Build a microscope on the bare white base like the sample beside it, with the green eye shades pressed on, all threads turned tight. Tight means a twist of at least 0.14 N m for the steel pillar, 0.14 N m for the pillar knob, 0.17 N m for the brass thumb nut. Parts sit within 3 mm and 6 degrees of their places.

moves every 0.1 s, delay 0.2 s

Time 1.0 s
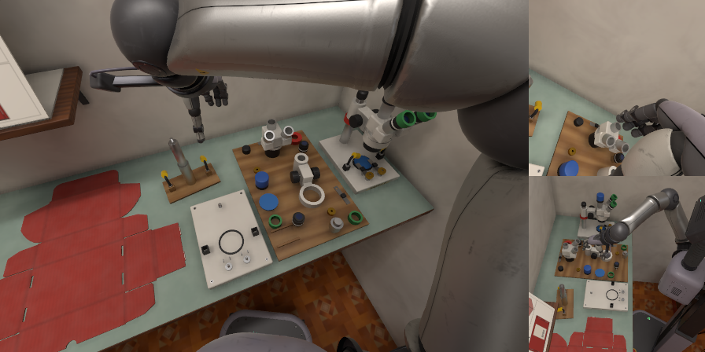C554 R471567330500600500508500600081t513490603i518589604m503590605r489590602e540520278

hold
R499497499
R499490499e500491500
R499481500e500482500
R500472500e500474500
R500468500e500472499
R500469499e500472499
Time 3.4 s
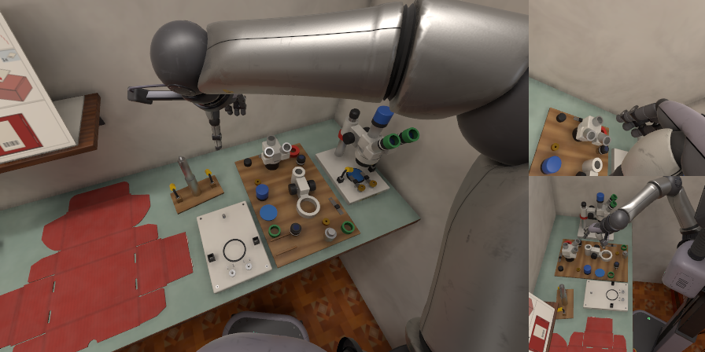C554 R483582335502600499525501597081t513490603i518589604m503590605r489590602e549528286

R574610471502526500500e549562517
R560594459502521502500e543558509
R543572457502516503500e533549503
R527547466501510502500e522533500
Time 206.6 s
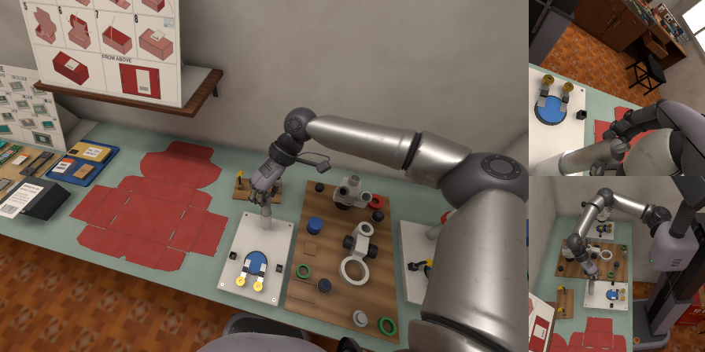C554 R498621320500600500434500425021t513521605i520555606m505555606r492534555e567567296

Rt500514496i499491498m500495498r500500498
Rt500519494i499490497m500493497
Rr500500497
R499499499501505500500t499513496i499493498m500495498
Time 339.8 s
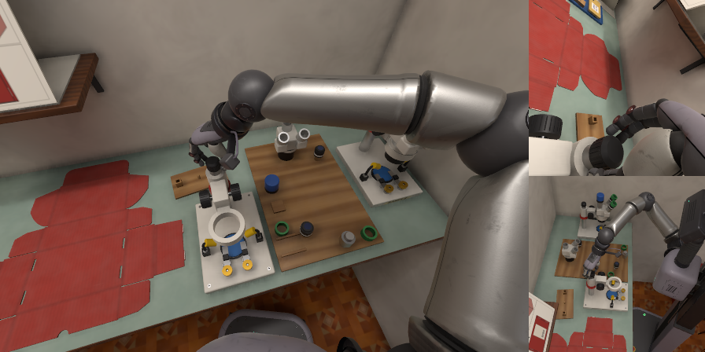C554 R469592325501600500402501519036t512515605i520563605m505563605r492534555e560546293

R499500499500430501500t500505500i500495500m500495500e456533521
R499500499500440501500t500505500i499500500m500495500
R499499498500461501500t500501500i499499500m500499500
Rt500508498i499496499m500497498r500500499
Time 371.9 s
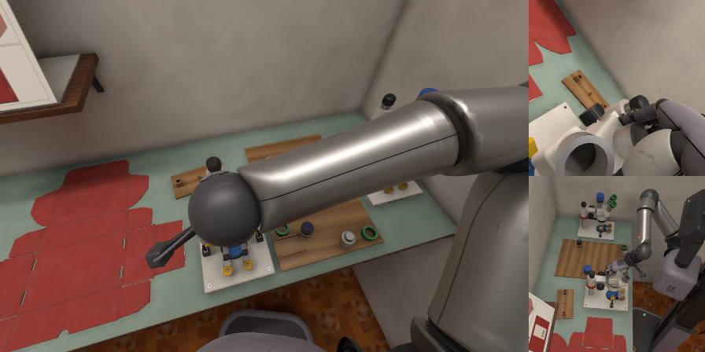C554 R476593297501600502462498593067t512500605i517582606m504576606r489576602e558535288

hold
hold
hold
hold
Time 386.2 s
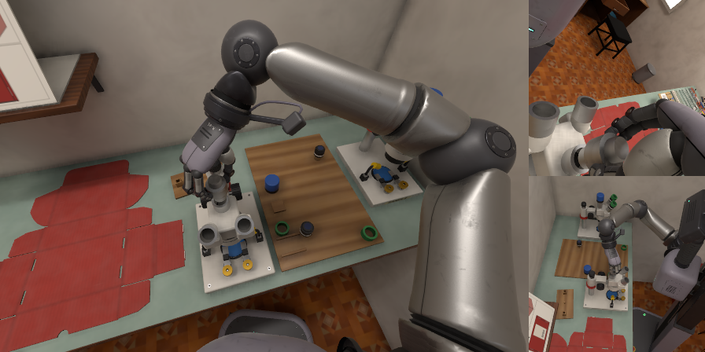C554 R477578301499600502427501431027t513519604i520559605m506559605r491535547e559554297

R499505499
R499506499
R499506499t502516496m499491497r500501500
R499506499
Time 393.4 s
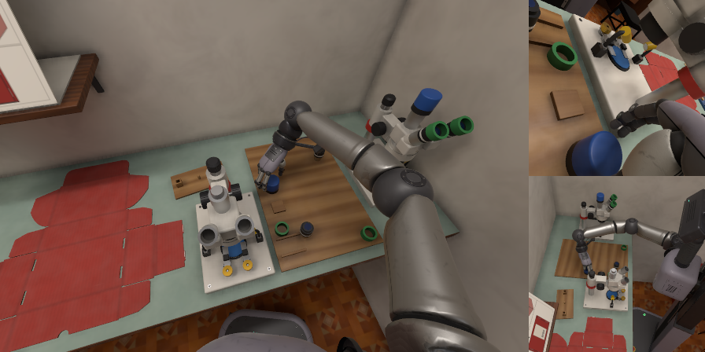C554 R502636343500600500427500431059t512503605i520575606m505575605r491534555e556584300

Rt500504500i500497500m500496500
Rt500505500i500496500m500495500
Rt500505500i500496500m500495500
Rt500505500i500496500m500495500
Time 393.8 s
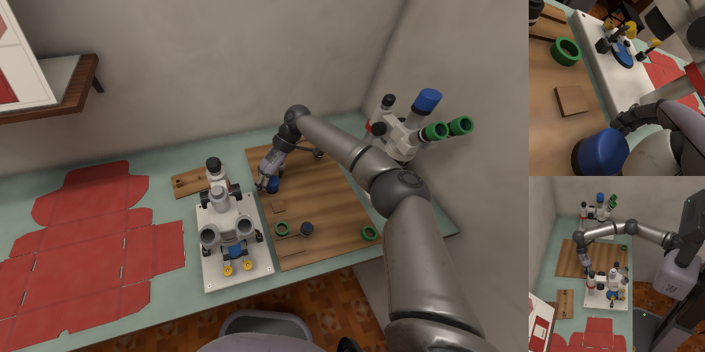C554 R502638343500600500427500431056t512505605i520573606m505573605r491534555e555585300

Rt500504500i500496500m500495500
Rt500504500i500495500m500495500
Rt500504500i500495500m500495500
Rt500504500i500495500m500495500
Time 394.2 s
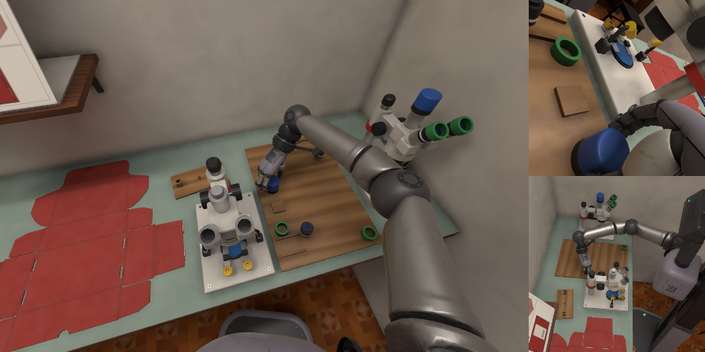C554 R502638343500600500427500431045t512510605i520568606m505567605r491534555e555585300

Rt501500500i500494500m500498500
Rt500499500i500497500m500500499
Rt500507499m500497499
Rt501515498i499496499m500494498r500500497
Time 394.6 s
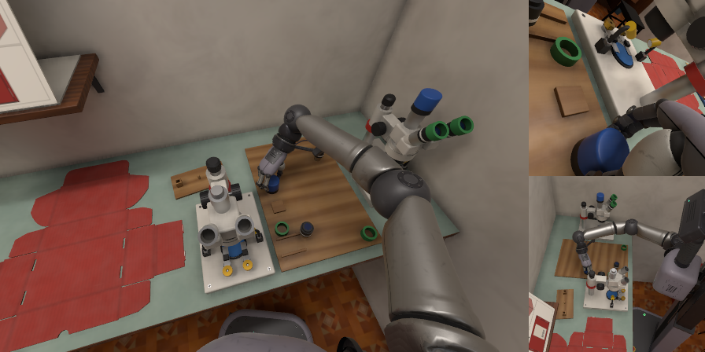C554 R502638343500600500427500431040t513510605i520563606m505564605r491534555e555585300

Rt501512499i499497499m500496499
Rt501512499i499495499m500495499
Rm500494499r500500498
Rr500500498
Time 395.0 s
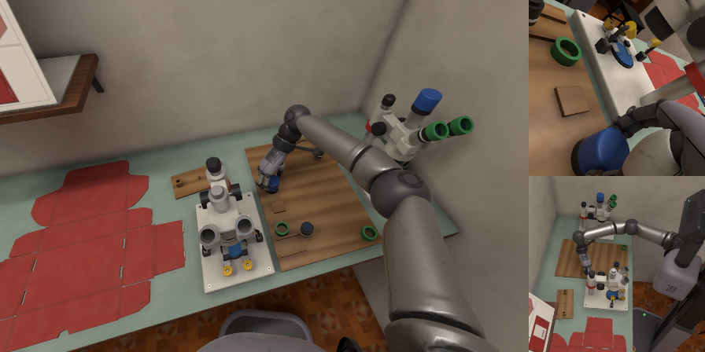C554 R502638343500600500427500431038t513513605i520564605m505563605r491534552e555585300

Rt500512498i499494499r500500498
Rr500500498
Rt501513498m500493498r500501498
R499492499i500493499r500501498
R499478498500501500500r500501498
R496461494500503500500t501514498r500501498e511485499
R493447487500506500500e517481497
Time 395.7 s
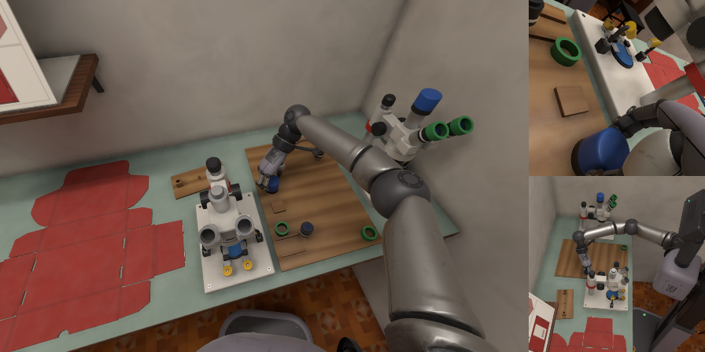C554 R502637343500600500427500431037t513513605i520563605m505563605r491535549e556583300

R489439480500507500500t501516497i499492499m499492498r500501499
R486435476500508500500t501517497
R484436472500508500500
R482437470500509501500
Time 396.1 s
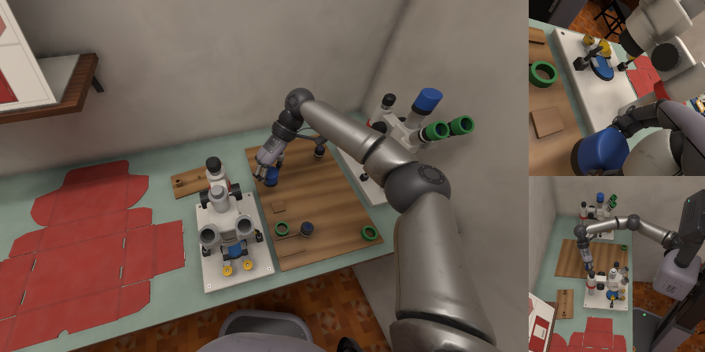C554 R499619339500600501423500436037t513513605i521563605m505563605r491536547e562576299

R481439468500509501500e512475493
R481439467500509501500
R480440466500508500500
R479441465500508500500
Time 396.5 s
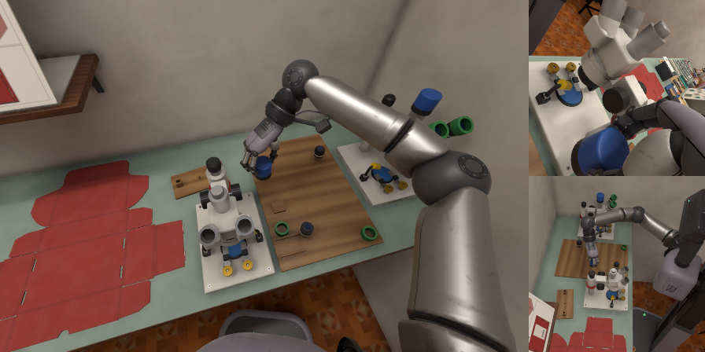C554 R494598329499600501417500445037t512513605i521563606m505563605r491536547e566566297

R478442464500508500500e498470494
R477443463500508500500e495471494
R476447461500508500500
R475453460500508500500
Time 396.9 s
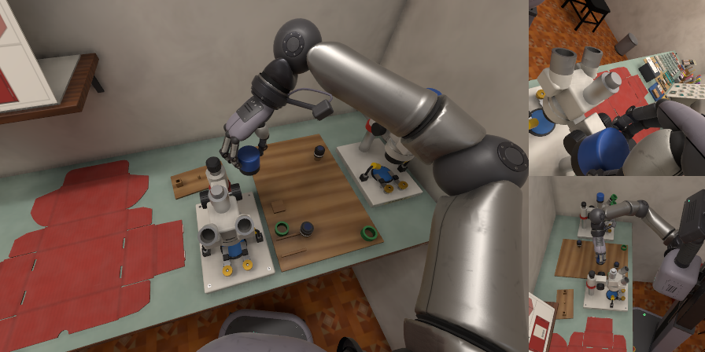C554 R487578318500600502412500453037t512513605i521563606m505563605r491536547e566555294

R477467462500507501500
R481486468500506500500
R486505478500505500500
R491521487500504500500
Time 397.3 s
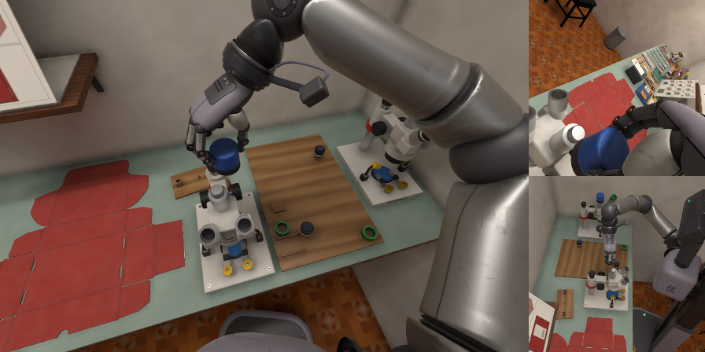C554 R479563305500600502408500461037t512513605i521563606m505563605r491536547e564546292

R495524494500503501500e506511502
R498517497
hold
hold
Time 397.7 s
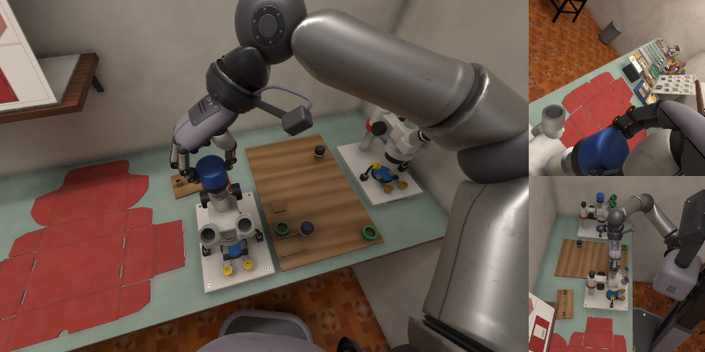C554 R476569300499600502406500465037t512513605i521563606m505563605r491536547e566548292

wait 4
R499500500
hold
hold
R499503500
R498506500
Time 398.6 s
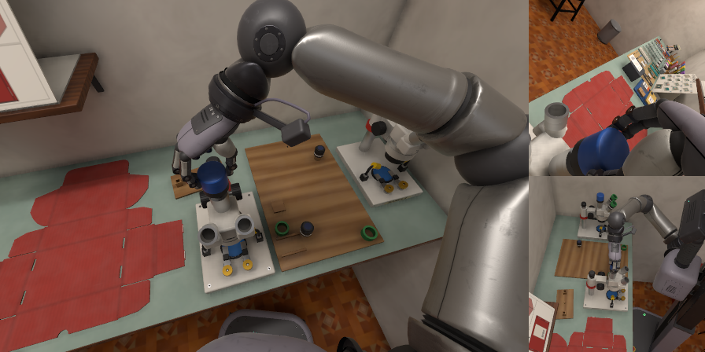C554 R476570300499600502406500466037t512513605i521563606m505563605r491536547e566549292

R498509500500501499500
R499509500
R499510500
R499510500i498491498m501492498
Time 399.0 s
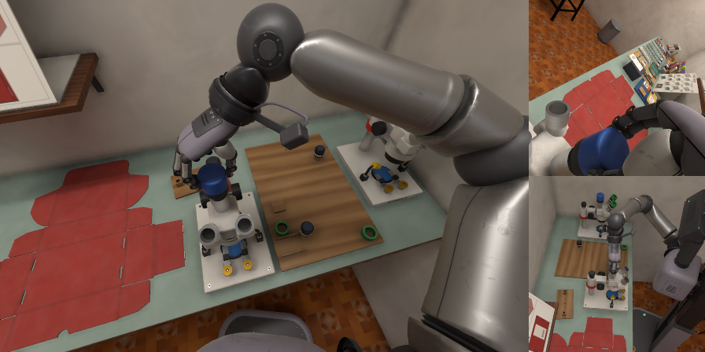C554 R476573301499600502406500466037t512513605i521563606m505563605r491536547e566549292

R499507500
hold
hold
hold
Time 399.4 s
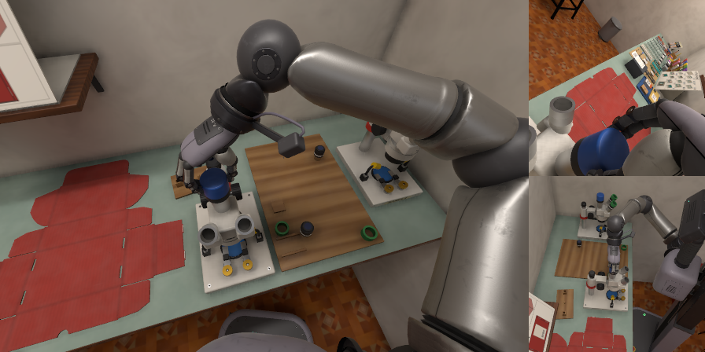C554 R476576301500600502406500466037t512513605i520563605m506563605r491536547e566550293

Rt500508499i499496499m500496499
Rt500501500i500500501m500499500
Rt500498500i500501500m500502500
Rt500497500i500503500m500503500
Rt500497500i500504500m500504500
Rt500494500i500508500m500507500r500499502
